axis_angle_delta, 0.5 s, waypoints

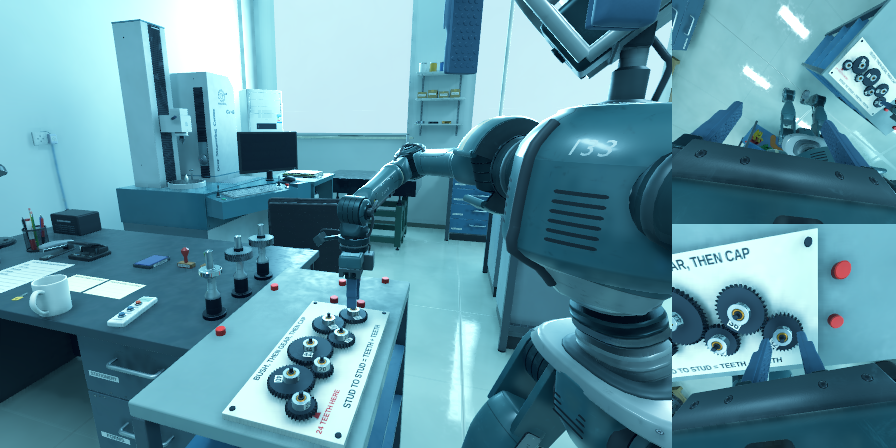R 312 -325 64, 0 0 -100, -35 -94 0, 36. L 341 240 492, 0 0 -100, 0 -100 0, 110. Base. Camera 462 427 445, -14 -96 -26, -99 14 0

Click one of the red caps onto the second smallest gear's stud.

right position: -1.1 -2.4 1.4; rotation: 0.02 0.02 -1.00 19.4
left position: 0.0 0.0 0.0
base: 0.0 0.0 0.0
